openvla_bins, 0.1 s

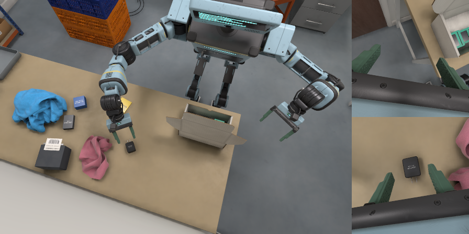R -247 106 1044, 20 82 54, -94 32 -15, 67. L 440 54 960, -45 64 62, -61 -73 31, 110. Base. Camera 1848, 1 -40 -92

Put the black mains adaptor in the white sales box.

131 139 139 128 128 128 155 128 128 128 128 128 128 255 128 128 128
